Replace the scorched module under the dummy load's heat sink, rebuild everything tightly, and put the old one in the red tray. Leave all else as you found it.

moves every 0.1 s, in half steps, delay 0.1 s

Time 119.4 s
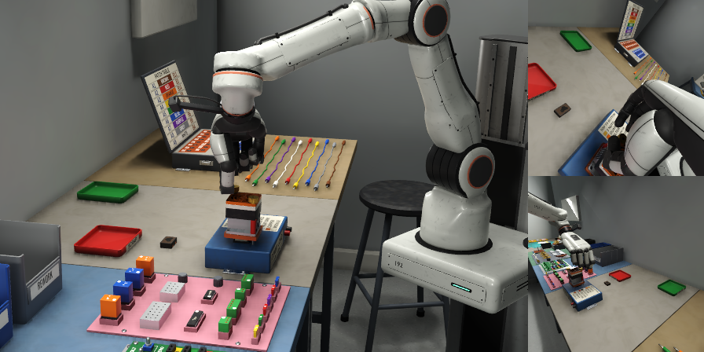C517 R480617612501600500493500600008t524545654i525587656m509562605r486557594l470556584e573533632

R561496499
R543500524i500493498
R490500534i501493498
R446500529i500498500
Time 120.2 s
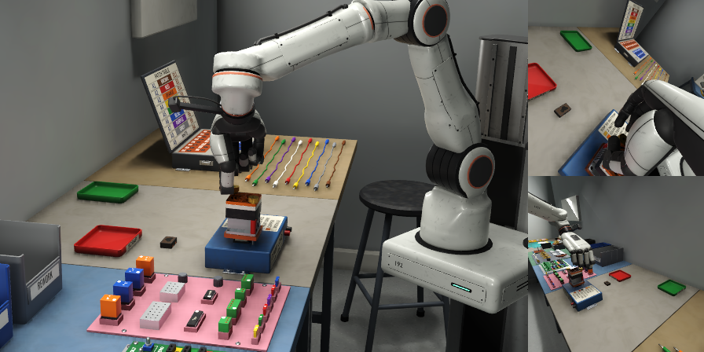C517 R480617612501600500493500600008t524546654i525587656m509562605r486557594l470556584e573533632

R561496499
R541500524i500493498
R490500534i501493498
R446500529i500498499
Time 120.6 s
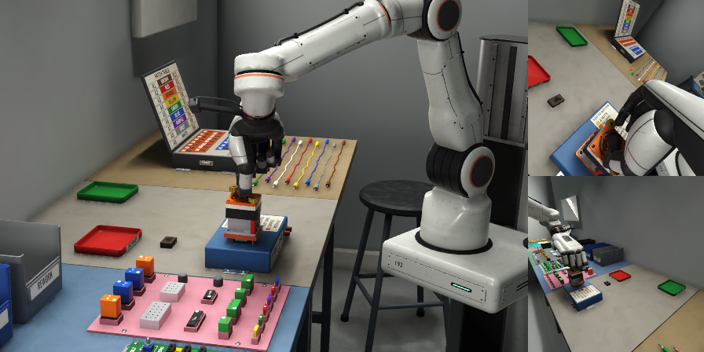C517 R489617611500600500493500600008t525546654i525589657m509562605r486557594l470556584e580530635

R444500505i500499500
R469500477i499501500
R517500464
R558498472
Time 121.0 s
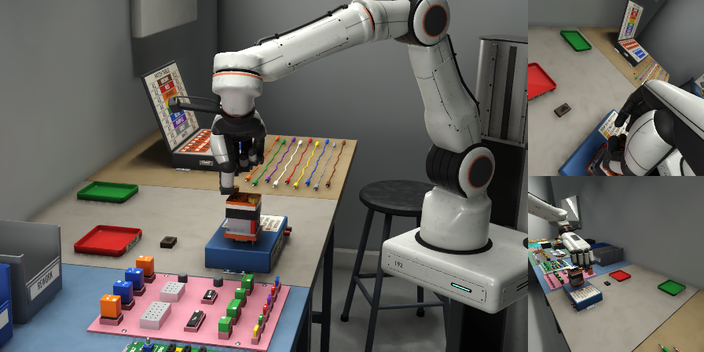C517 R480617612501600500493500600008t524546654i525587656m509562605r486557594l470556584e573533632

R561496499
R541500524i501493498
R490500534i501493498
R446500529i500498500
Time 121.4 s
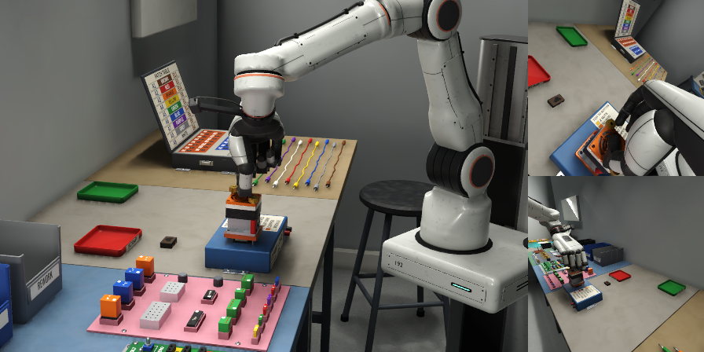C517 R489617611500600500493500600008t525546654i525589657m509562605r486557594l470556584e580530635

R454500509
R494500492
R523500484t501504499
R519496491
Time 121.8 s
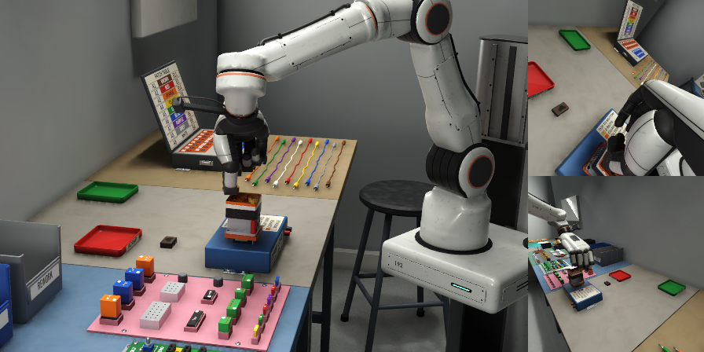C517 R482617613501600500493500600008t525545655i525587657m509562605r486557594l470556584e576531633

R507498498t500501500
Rt500499500
hold
hold
hold
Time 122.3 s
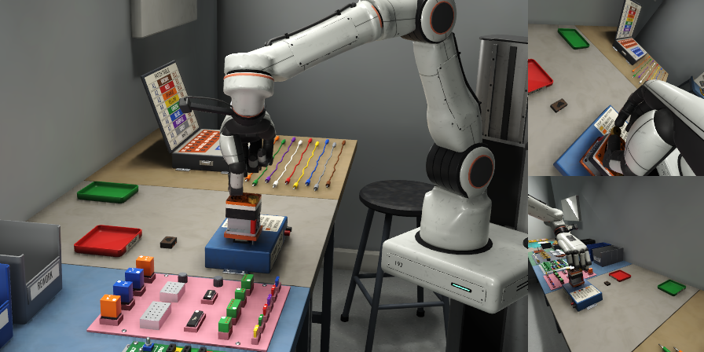C517 R485617612500600500493500600008t525546654i525588657m509562605r486557594l470556584e577531634

R500500500
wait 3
R517498508
R526498516
R489498517
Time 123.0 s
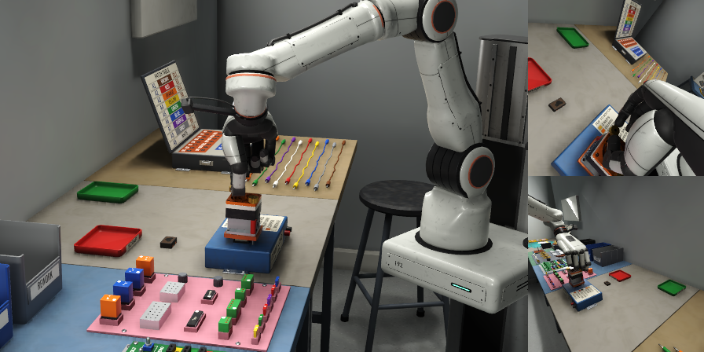C517 R487617613500600500493500600008t525546654i525588657m509562605r486557594l470556584e578530634

R448498512
R453500489t501502500
R489502468500502500500
R537500466
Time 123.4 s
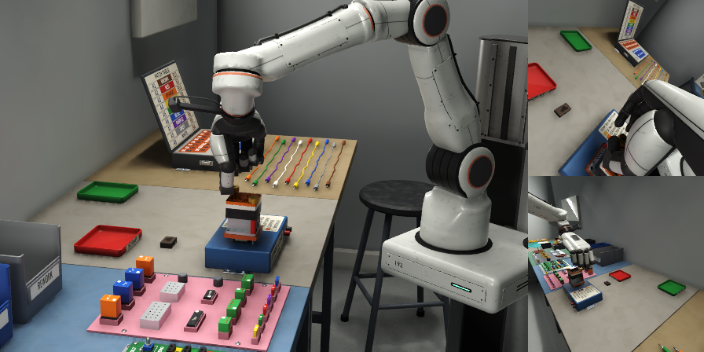C517 R480617612501600500493500600008t524545655i525588657m509562605r486557594l470556584e574532633

R563498485
R553498514
R518498530i501491497
R466498534
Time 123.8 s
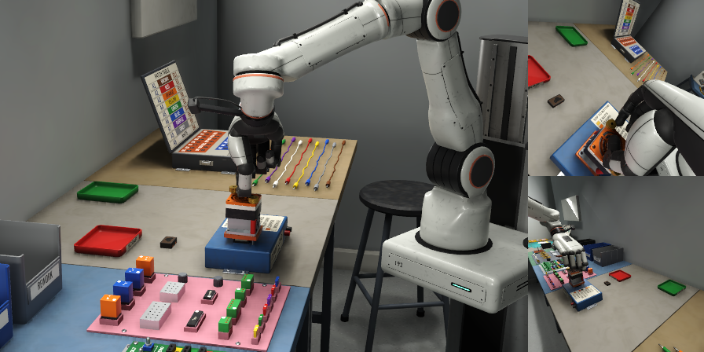C517 R489617611500600500493500600008t524546655i525589657m509562605r486557594l470556584e579530634

R437500521i500499500
R456502489
R492502468t502504499i500501500
R537498466
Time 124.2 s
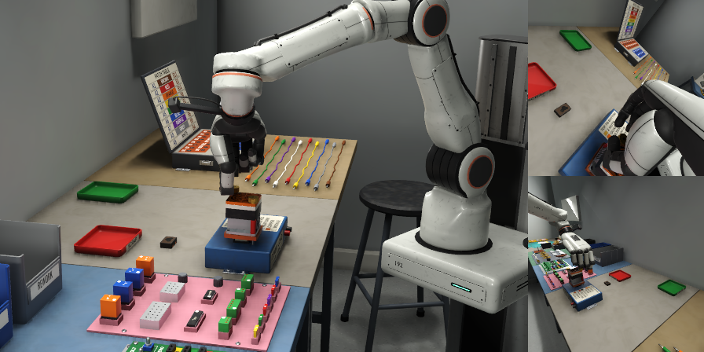C517 R480617612501600500493500600007t524546655i525587657m509562605r486557594l470556584e574532633

R563498485
R553498514
R518498530500498500500i500491498
R464500530500486500500t500499500i500496499
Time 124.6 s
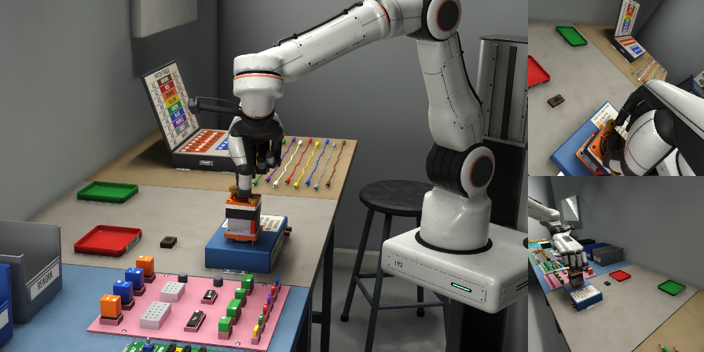C517 R489617611500600500493500600008t525546655i525589657m509562605r486557594l470556584e579530634

R437500515500474500500i500499500
R458498486500468500500
R499500466500466500500t501503499
R543498477500464503500t500501500
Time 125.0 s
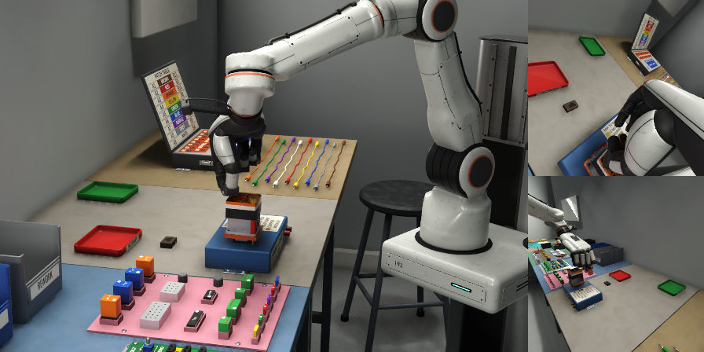C517 R480617611501600500473501596008t525545655i525587657m509562605r486557594l470556584e578530635

R565496506500466503500
R544498532499466501500
R503500535499466499500i500493497
R457500512500468500500
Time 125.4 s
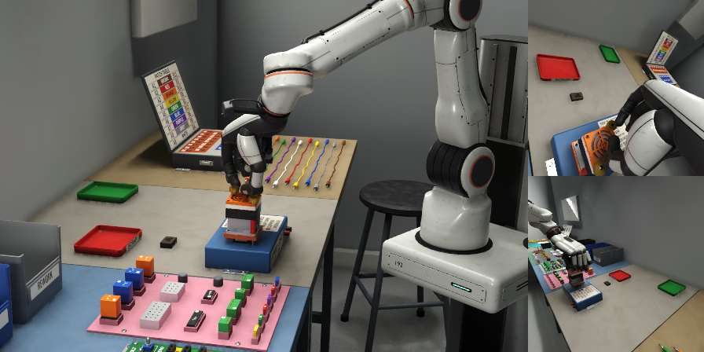C517 R488617614500600500448500586008t525546655i525589657m509562605r486557594l470556584e591526642

R440500482500468500500i500499500
R469500466501466501500
R514498470499466501500t502505498
R551496504499468501500t500501500
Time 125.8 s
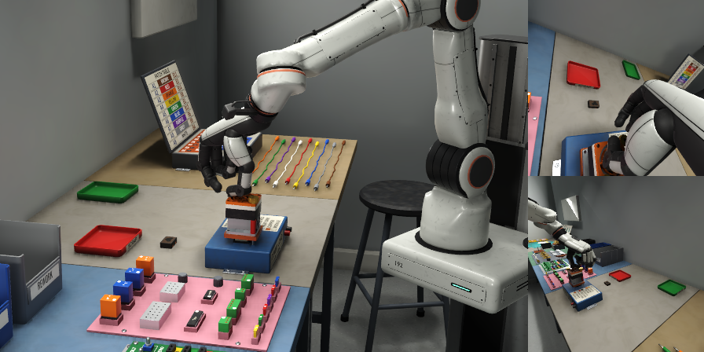C517 R480618609501600501428500569008t524545655i525588657m509562605r486557594l470556584e591526643

R558496535499466501500t499501501i500497500
R519502526499466501500t499503501i500499500
R483506503497470500500t500504500i500496498
R474504492500486500500t500504500
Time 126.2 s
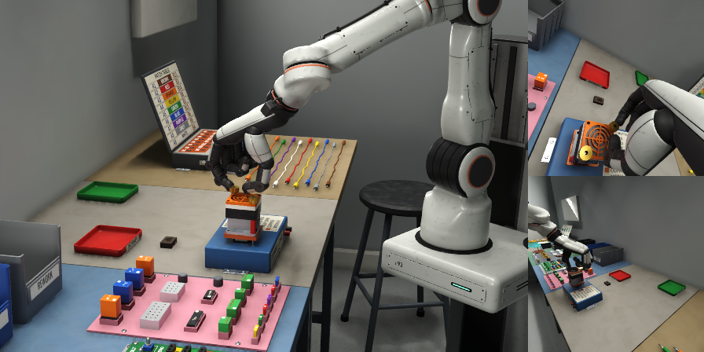C517 R486617613500600500413500549006t524549655i524590658m509562605r486557594l470556584e603524651

R490500496500504500500t500499500
R499500499499514501500t502506497i501492497m500500499r500500499l500500499
R500500500500526500500t504516492i503483492m500500495r500500496l501500497
R500500500500554500500t505526486i505476486l501501496
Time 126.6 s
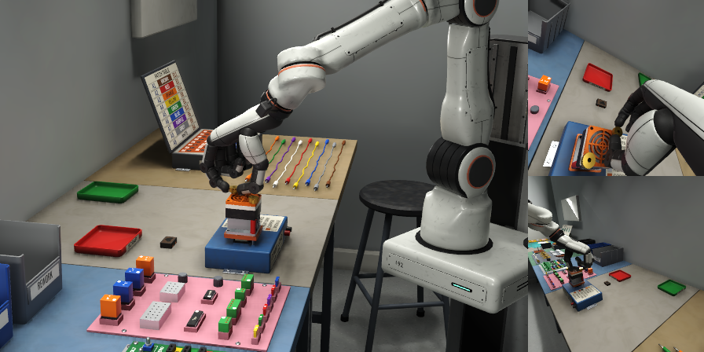C517 R484618612500600499414500551003t523549655i525585656m509562604r486557593l470556583e601524650

R500498500501582501500t505528484i505476485m500500495r500500496l501501496
R500496500503594500500t505529484i505476486m500500496r500500496l501501497
R501496499501596499500t505528485m500500496r500500496l500501497
R501496499501598499500m500500496r500501496l500501497
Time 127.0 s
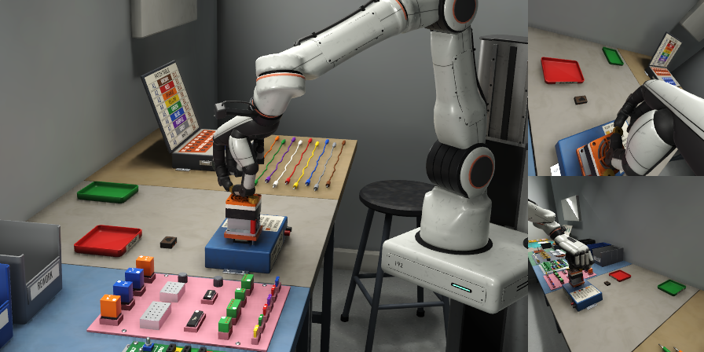C517 R484618612499600500458500591001t522551654i526583655m509562598r486557587l470557579e589526641

R503496500501598499500m500500496r500501496l500501497
R504496498500596497500m500500496r499501496l500501497
R503498497499588499500t507527484m500500496r499501496l500501497
R503498497499554499500
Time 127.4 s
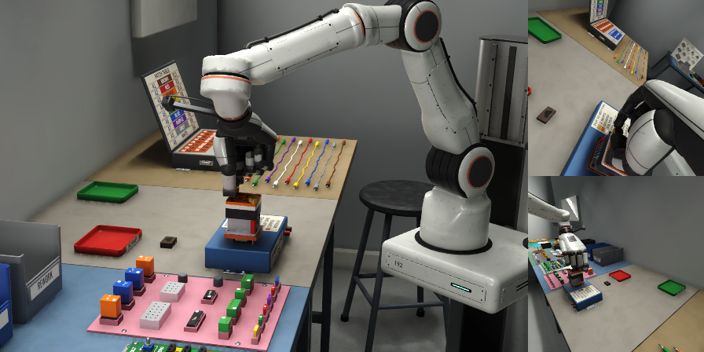C517 R484618612499600500529500596001t522551654i526584655m509562593r486558582l469559575e570535630

Rm500501497r500502498l500501498
R506496497501502499500
hold
Rt506527485m500501500r499502499
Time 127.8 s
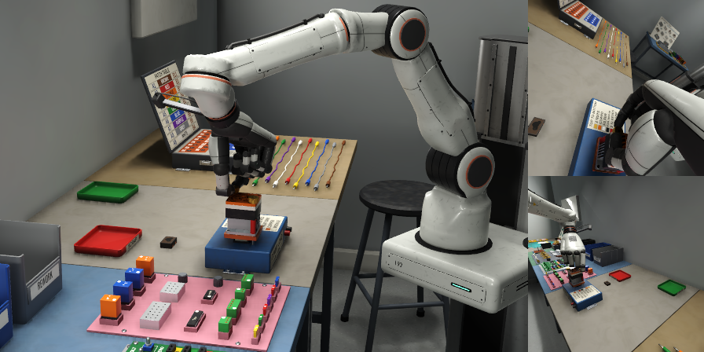C517 R484618612500600500545500590001t523551654i526584655m509563589r486560580l469560572e563539629

Rt504521489i503481490
Rt501507497i501493497r500500499
Rt500499500i501500500m500499500r501499500
R506496497499494501500t500499500i501500500
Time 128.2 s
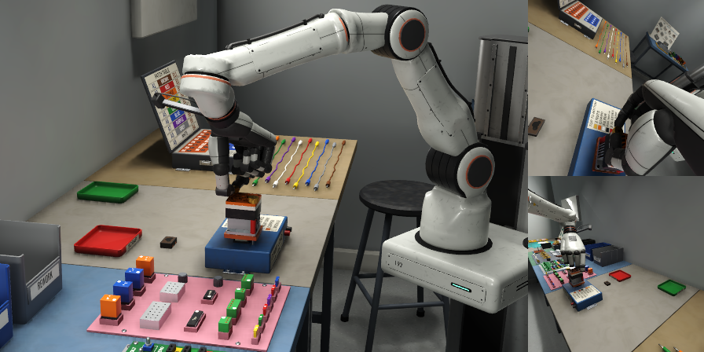C517 R484618612500600500544500590002t523551654i525585656m509564589r486560579l469560572e563539629

R504498498499484501500t500498499i500501499
R503498500500452500500t500498499i500501499
R503498503500416500500t500497499i500502499
R503496503500398500500t500498500i500501500
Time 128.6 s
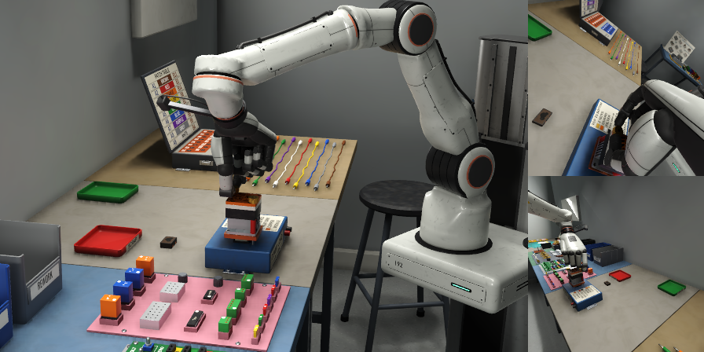C517 R484618611501600500521500598006t523548654i526588656m509563589r487560579l469560572e567536630

R503496503500396503500
R501498501500398503500t500498501i499500501m500499507r499499502l501498505
R501498501499398501500t501503501i499499501m500499516r499497514l501496513
R500498503499400501500t502505501i500496501
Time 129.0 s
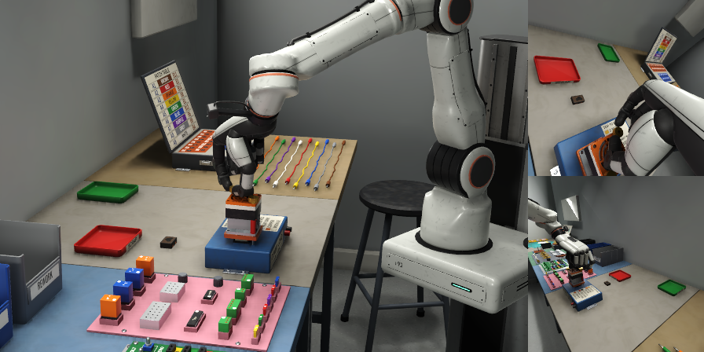C517 R484618612501600500447500585008t523546654i525589656m509562594r486559581l469558575e586527639

R500498503497404503500t501505500
R503498503499442504500t500499500i500495500
R503498503499484504500i500495500
R501500501499510501500i500499500
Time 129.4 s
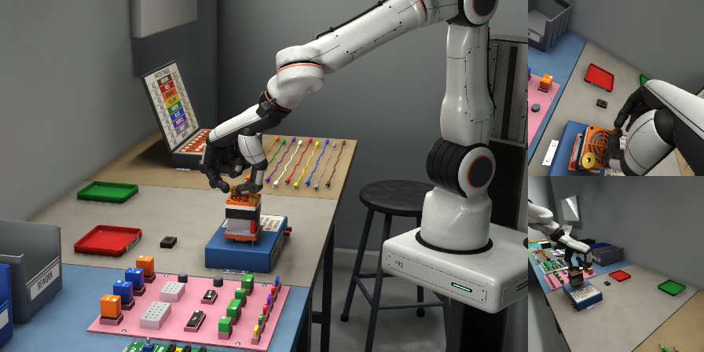C517 R484618612501600501411500546005t525547655i525584657m509562605r486557593l469556585e601524649

R501500501499522501500t501511495i502492495m500500499r500501499l501500498
R503500500499548501500t503522490i504482489m500500495r500500496l501500496
R503500500500578500500t504530484i505474483r500500496
R501498499503592500500m500500495r500500496l501501496
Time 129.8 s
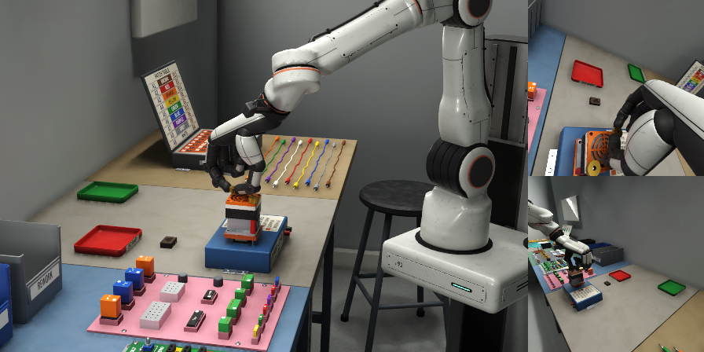C517 R484618612500600499428500570001t525549654i527582656m509562602r486557591l470556582e597524647

R503498500501594499500t504528485i504474484m500500496r500500496l501501496
R504498498501594499500t505528485m500500496r500501496
R508498500500596497500t504526486m500500496r500501496l500501497
R511498500500596497500t503524487m500500496r500501496l500501497
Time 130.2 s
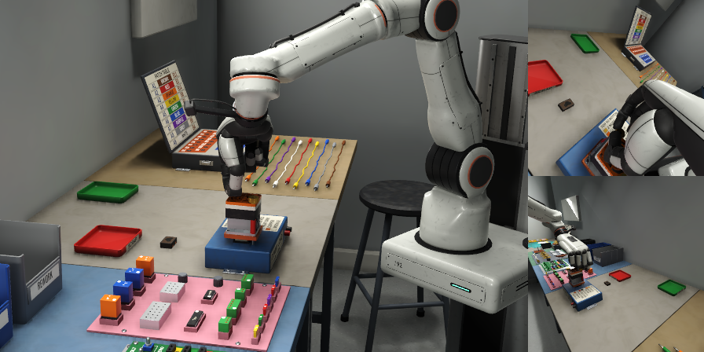C517 R483618612499600500492500600000t526553653i527580655m509562596r486557586l470557578e579530635

R511498497500590497500m500500496r500501496l500501497
R511498494499558499500m500500496r500501497l500501497
R515496490499522499500t499522487i505475484m500501497r500501497l500501497
Rt499520489i505476485m500502498r499502498
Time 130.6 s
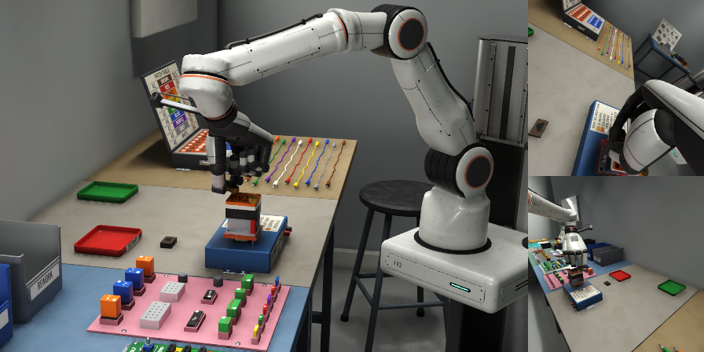C517 R482618613499600500544500590000t530560650i527577654m509562591r486558581l469559574e563538629

Rm500502498
R517498488t499521488i505475484m500501499
Rt497514492i503483489m500499503r500500502l501499502
R516496485t495497500i500499497m500495506r500499506l502496504
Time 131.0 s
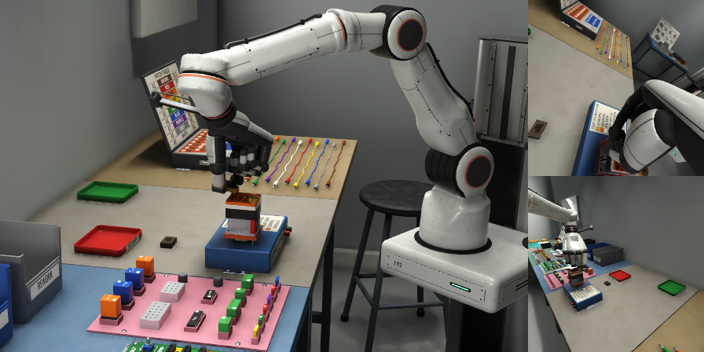C517 R482618613500600500544500590000t531561652i527575655m509564589r485560580l469559572e563539629

R515496487500496500500t494484504i498512501m499500511r500498511l501497510
R517498488500488500500t493482504i497514501m499502511r500498509l500498506
R517498491500454500500t493482504i497513501m500501508r500499506l500500504
R507498498500418503500t496490501i498506500m500499505r500500503l501500503
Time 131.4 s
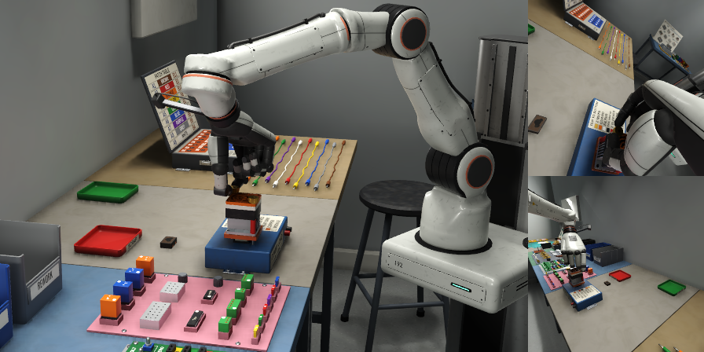C517 R484618611500600500537500593008t525547655i525589656m509563602r486557591l469555581e564538629

R502498504500400500500i499502500m500499502r500500503
R502498504500398500500t498496500i500498500m500500502l501500503
R502500504499398501500t499499500i500497500m500500501l500500501
R503500503499396501500t500504500i500498500
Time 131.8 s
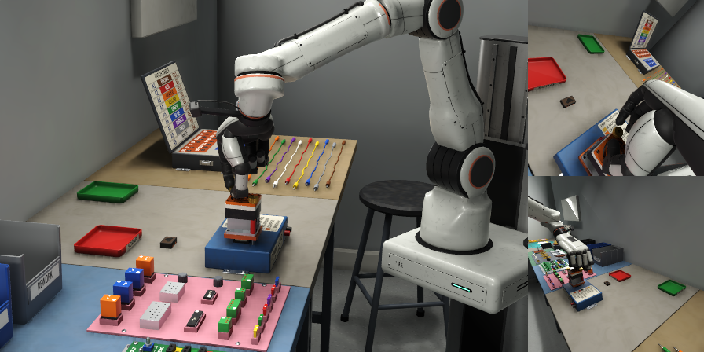C517 R484618612501600500467500594016t522539655i524592657m509562605r486557594l470555584e581529636

R504500504499398501500t500507500i501495500
R504502504500404503500i501495500
R503498503499436504500i501495500
R503498500499480504500i500495500
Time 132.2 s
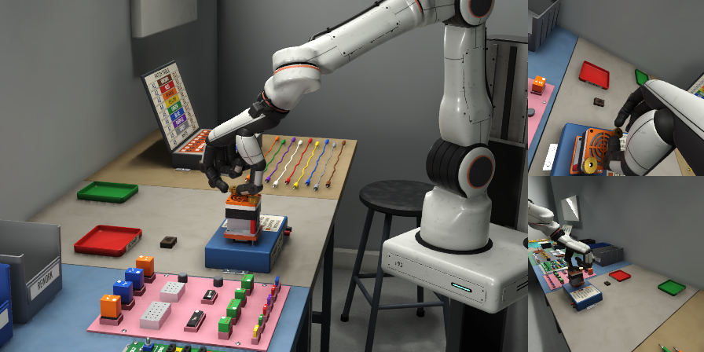C517 R484618612501600500413501549008t524545655i525587657m509562605r486557594l470555584e599524648

R503498500500508503500t500496500i500495500
R501500501500520500500i500495500
R501500501500546500500t501508497i501492496m500500499r500500498l501500499
R503500500500576500500t503521491i504483489m500500496r500500496l501501497
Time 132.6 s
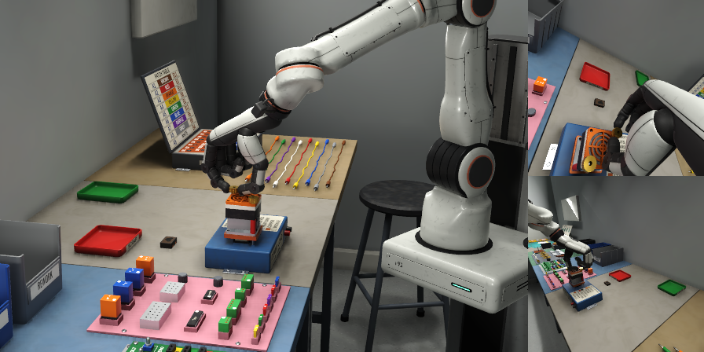C517 R484618612500600500418500557008t524542655i525583657m509562605r486557594l470555584e600524649

R503500497501592501500t504530485i506475482m500500495r500500496l501501496
R503498497503594500500i505475483m500500495r500500496l501501496
R504498498501594499500t504526487i504474484m500500495r500500496l501501496
R506498497500596497500t505526487m500500496r500500496
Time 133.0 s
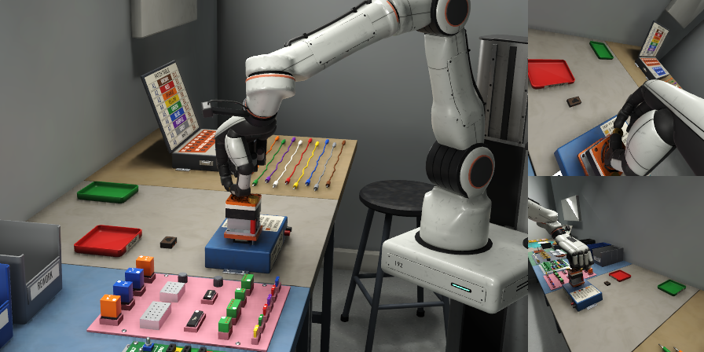C517 R484618612499600500473500596001t523550653i526582655m509562599r486557589l470556580e585528638

R506498497500594497500m500500496r500501496l500501497
R505498494500592497500m500500496r500501496l500501497
R505498494500562497500m500500496r500501496l500501497
Rm500500496r500501496l500501497
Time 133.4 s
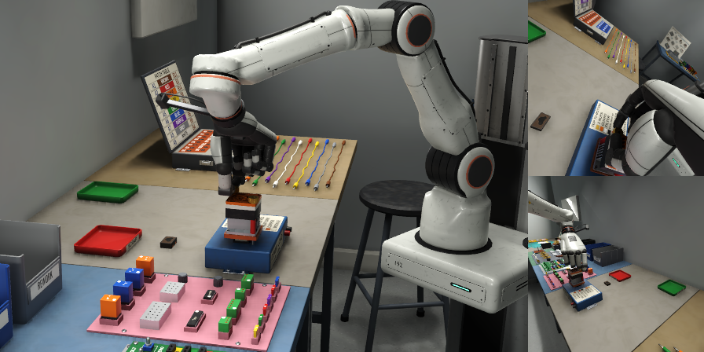C517 R484618612499600500540500592000t522550653i527582656m509562594r486558584l470558575e566537630

R507498493499504499500
Rm500502497r499502498l500501498
Rt506521489i504477486
R507498493500498500500t502509496i501490495m500500501r500501500l501500500
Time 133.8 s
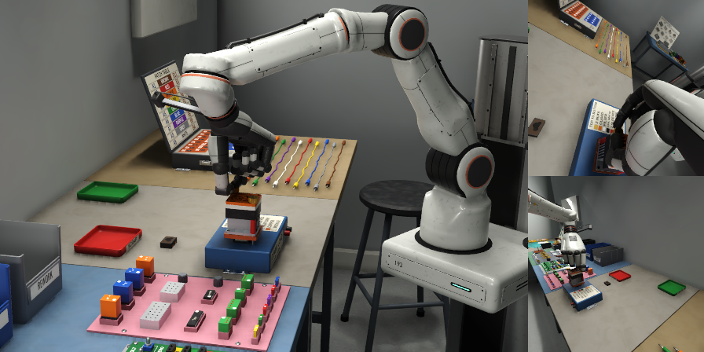C517 R484618612500600500545500590001t522550653i527582656m509563590r486559580l469559573e563539629

R505496494t500499500i500499500m500498502r501499501l500499501
R505498494500496500500i501500500
R505500494500490500500t500498500i501500500
R506500497500458500500t499498500i500500499
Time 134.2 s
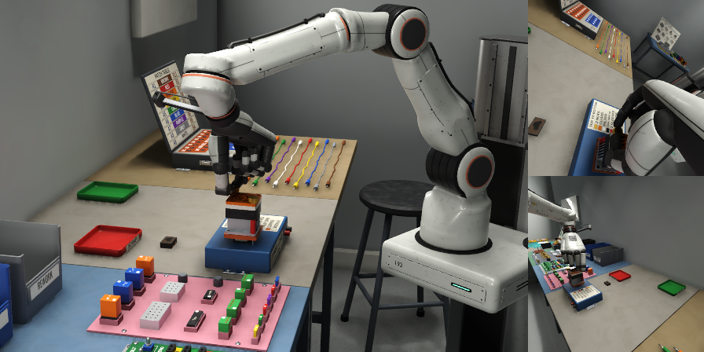C517 R484618612500600500543500590003t523549653i526585657m509562591r487559581l469558573e564538629

R506500500500422500500t500495500i500503499m500500501r500500501l501500501
R504498501500402500500i499504499m500500507r499499506l501498505
R501498501500398500500t501497501i498504500m500500509r499499505
R500496503499398501500t501499501i498502500m500500509l500499503
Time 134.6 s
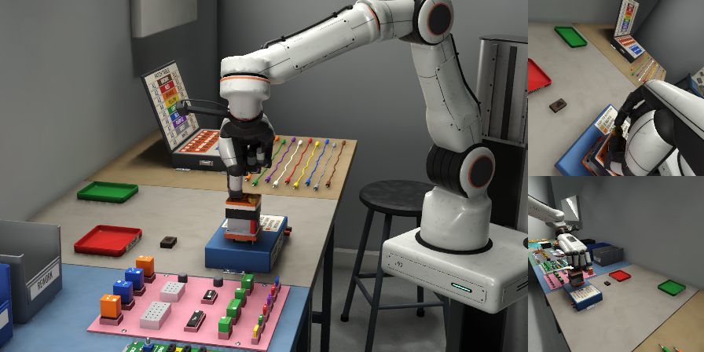C517 R484618612501600500487500599009t523544653i526589656m509561596r486558585l469557576e575532633

R502496504499398501500t501503501i499499500m500501508r500499508l501499507
R502498504499400501500t501506500i500495500
R501498501499402501500
R501496501497434503500t500498500i500495500
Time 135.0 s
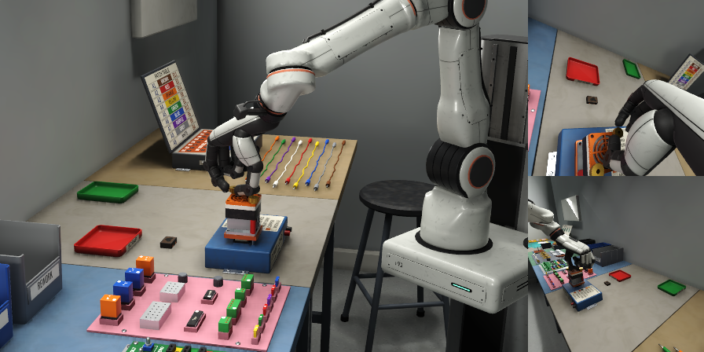C517 R484618612501600500422501562006t524547654i525588657m509562605r486557593l470555584e594525645

R502498504499476504500i501495500
R500498503499506504500i501495500
R501498499499520501500t500501499i500499499
R503500500500544500500t502513495i502490494m500500497r500501497l500500498
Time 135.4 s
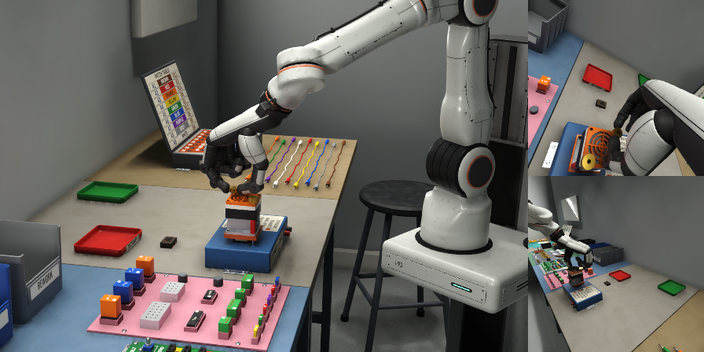C517 R484618612500600500414500551007t524545654i526584657m509562605r486557594l470555584e601524650

R503500500500574500500t503522490i504480488m500499495r500500496l500500496
R503500497500590500500t503528486i505474483r500500496l501501496
R501498499501594499500i504475484m500500495r500500496l501501496
R501498499503596497500t506527486i502474484m500500495r500500496l501501496
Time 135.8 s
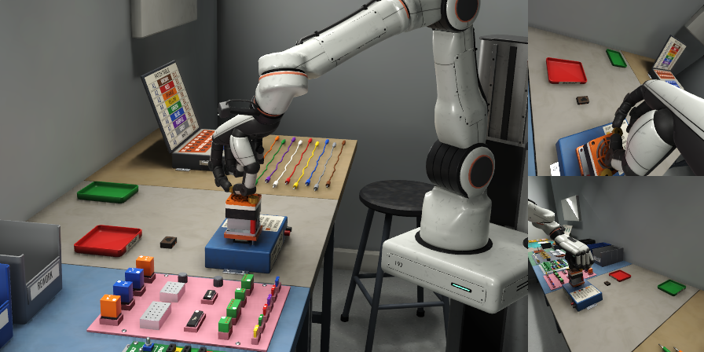C517 R484618612499600499454500589000t522550653i528581655m509561601r486557590l470556580e590526642

R504498498501594499500r500500496
R506498497501594499500i505474484m500500496r500501496l500501497
R507498495500592497500m500500496r500501496l500501497
R505500494500566497500
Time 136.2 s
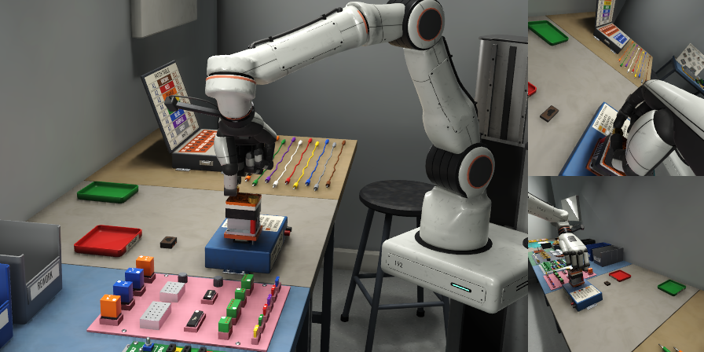C517 R484618612499600500525500597000t522550653i527582656m509562595r486557584l470557576e571534631

R505500494499526499500m500501496r499501497l500501497
hold
hold
R505498494t505518491i503482490m500501499r500501499
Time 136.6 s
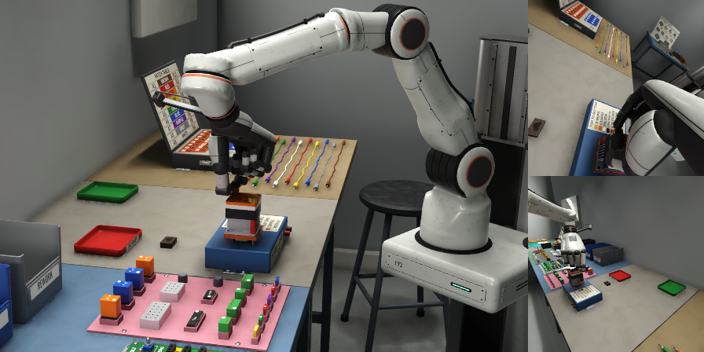C517 R484618612499600500545500590001t522550653i526582656m509563590r486558581l469559573e563538629

R505496494t501504498i501495498m500500501r500500501l500500501
R505498494500494500500t500499500i501500500
R505498494500484500500t500498500i500501500m500499501
R506500497500452500500t500498500
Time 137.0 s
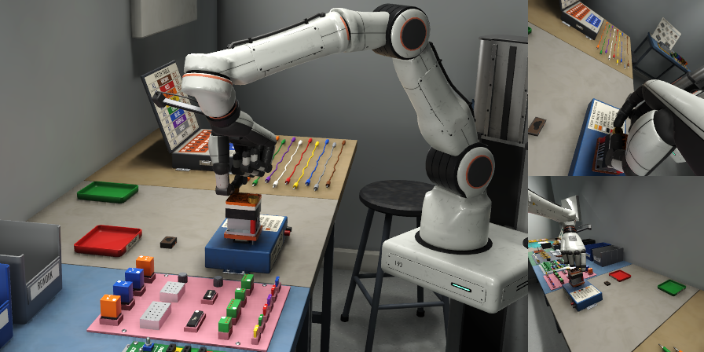C517 R484618612500600500542500591003t522549653i527585657m509563591r486558582l469559574e564538629

R506500500500416500500t500497500i500500499
R504498501500400500500t500495500i499503499m500499504r500499503l501499502
R503498503500398500500t501496501i499504499m500499508r500497504l500499502
R500498503499396501500t502498501m500500509r500499508l501497505
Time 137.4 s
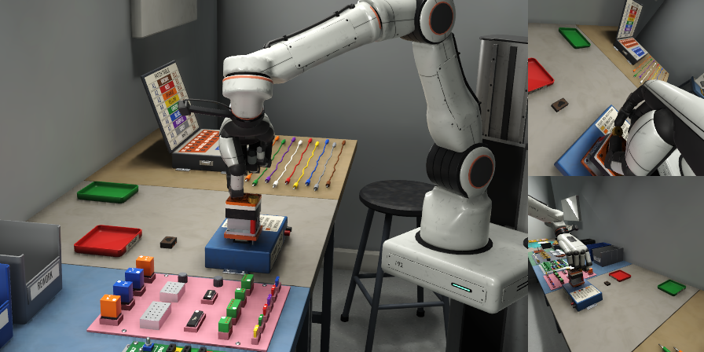C517 R484618612501600500483500599008t522545653i526588656m509561593r486557584l469558575e576531633

R500496503499396501500t502504501i500498500m500501510r500500509l501498509
R503496503499398501500t501507501i500496501
R501498501497406503500
R501498501499444504500t500499500i500495500
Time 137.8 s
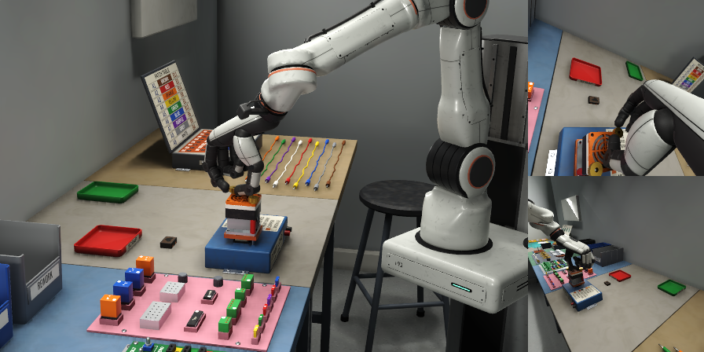C517 R484618612502600500420501560005t525548655i525587657m509562604r486557593l470556584e595525646

R502498504499484504500i501495500
R500500503499508501500i501495500
R501500501499522501500t500509496i501492496m500500499r500501499l500500499
R503500500501550501500t502521490i503483489m500500496r500500496l500500496
